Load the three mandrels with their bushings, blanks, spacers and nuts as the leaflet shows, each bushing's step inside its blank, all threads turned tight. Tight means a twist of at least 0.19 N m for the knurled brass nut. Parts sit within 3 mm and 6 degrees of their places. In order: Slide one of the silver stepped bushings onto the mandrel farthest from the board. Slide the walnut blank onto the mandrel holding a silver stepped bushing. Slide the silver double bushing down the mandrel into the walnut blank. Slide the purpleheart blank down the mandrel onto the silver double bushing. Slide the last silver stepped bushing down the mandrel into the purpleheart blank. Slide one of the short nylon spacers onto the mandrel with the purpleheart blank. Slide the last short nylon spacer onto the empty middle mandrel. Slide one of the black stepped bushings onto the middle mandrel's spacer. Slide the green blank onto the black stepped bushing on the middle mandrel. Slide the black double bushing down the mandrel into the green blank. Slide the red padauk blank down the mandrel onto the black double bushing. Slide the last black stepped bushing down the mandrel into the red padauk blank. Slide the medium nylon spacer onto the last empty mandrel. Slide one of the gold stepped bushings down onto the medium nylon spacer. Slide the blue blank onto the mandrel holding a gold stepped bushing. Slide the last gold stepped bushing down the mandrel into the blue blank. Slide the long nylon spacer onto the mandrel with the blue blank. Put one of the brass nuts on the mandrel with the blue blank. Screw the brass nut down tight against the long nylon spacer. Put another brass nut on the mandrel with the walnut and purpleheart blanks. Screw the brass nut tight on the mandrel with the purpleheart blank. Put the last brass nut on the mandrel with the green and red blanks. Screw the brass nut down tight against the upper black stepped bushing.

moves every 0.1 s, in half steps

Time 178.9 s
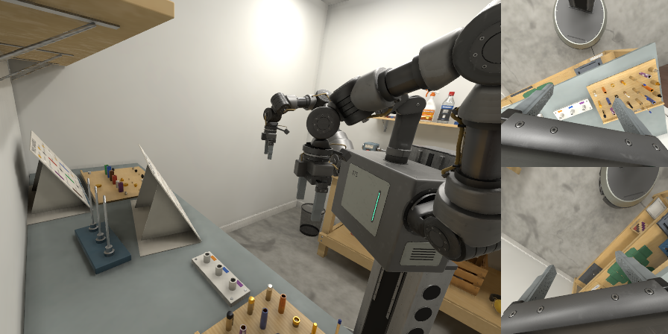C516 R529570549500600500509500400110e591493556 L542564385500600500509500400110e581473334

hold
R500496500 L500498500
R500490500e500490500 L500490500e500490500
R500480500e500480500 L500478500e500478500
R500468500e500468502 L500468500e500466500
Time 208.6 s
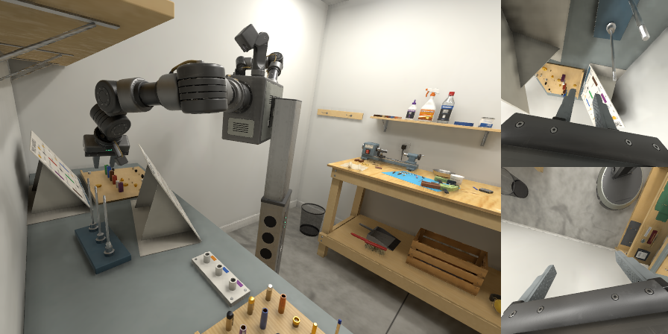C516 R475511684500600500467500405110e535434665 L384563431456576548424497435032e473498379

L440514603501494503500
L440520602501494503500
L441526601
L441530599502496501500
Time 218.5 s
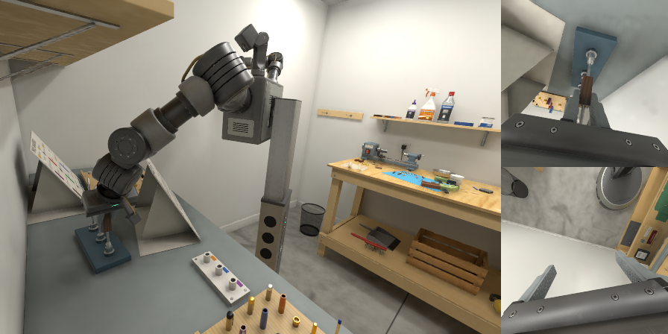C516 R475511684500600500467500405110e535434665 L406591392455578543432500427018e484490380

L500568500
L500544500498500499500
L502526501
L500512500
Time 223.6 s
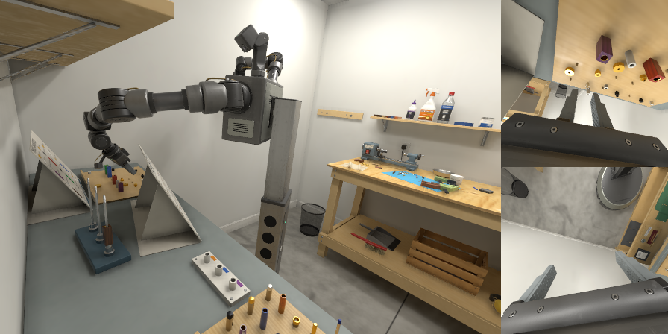C516 R475511684500600500467500405110e535434665 L365598515537579548423497564025e388516450

L538548593498538495500
L546544590497534497500
L546532575498526499500
L538520552498516499500
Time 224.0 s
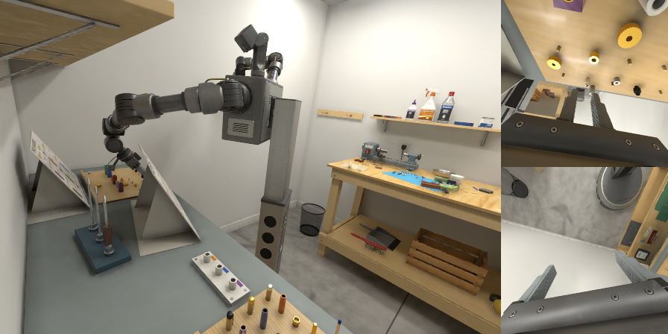C516 R475511685500600500467500405110e535434665 L373607533549579537440500580025e386520475

L524510526
L511504509500502500500
hold
hold
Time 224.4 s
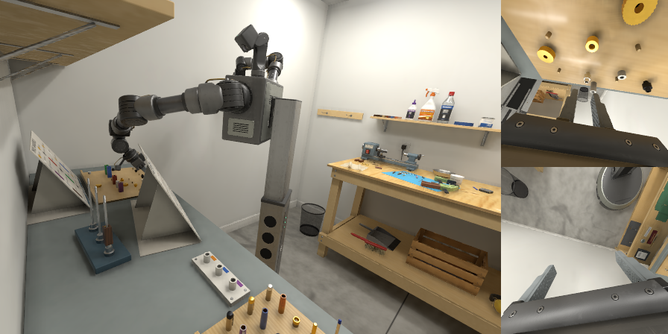C516 R475511684500600500467500405110e535434665 L377608536550579535442500582025e386521478

hold
hold
L501522498
L499542497
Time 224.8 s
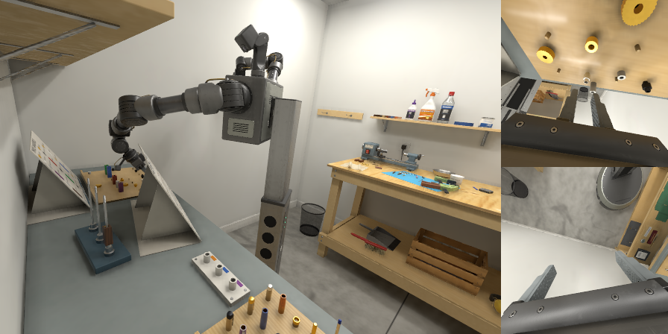C516 R475511684500600500467500405110e535434665 L376609536550579536442500582025e387521478

L501546498
L500532500
L500518500
hold
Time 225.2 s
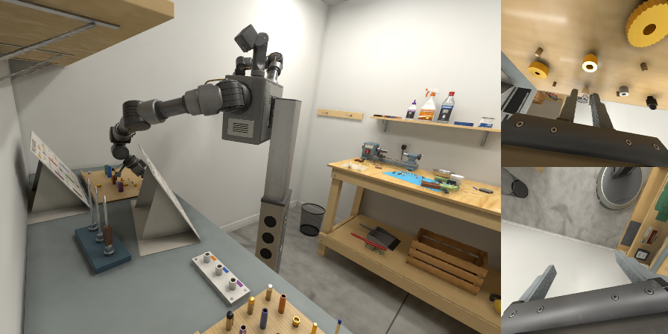C516 R475511684500600500467500405110e535434665 L376616536550579536442500582025e388526482

hold
L501500498500500500483
hold
L500500500
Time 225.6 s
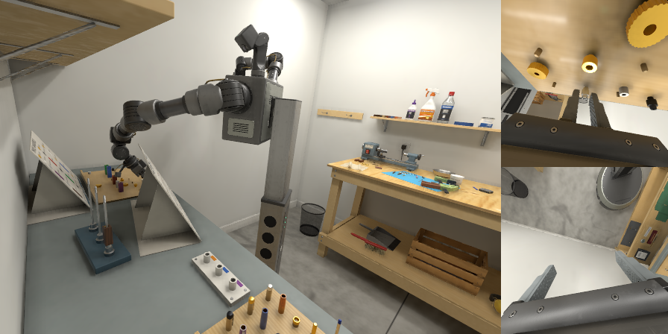C516 R475511684500600500467500405110e535434665 L376616536550579536442500582013e388526482

hold
L500496500
L498480499
L495462496500498500500
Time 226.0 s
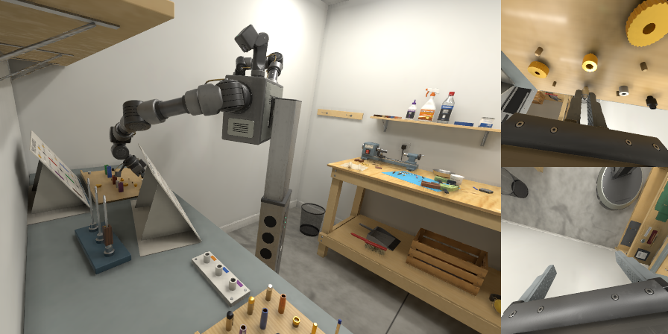C516 R475511684500600500467500405110e535434665 L376615536550579535442500582012e388525482

L477444483500492500500
L460436463501488503500
L448434440500482504500
L449438421501478507500
